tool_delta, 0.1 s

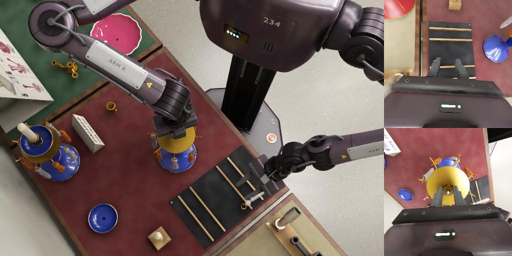R -29 1155 386, -1 100 0, 94 1 33, 25. L 179 1281 247, -55 79 -27, -53 -8 85, 36. Base. Camera 1387, 1 95 33, 100 -2 0

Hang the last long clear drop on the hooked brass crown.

R500501499500499507475 L492479505507483497500
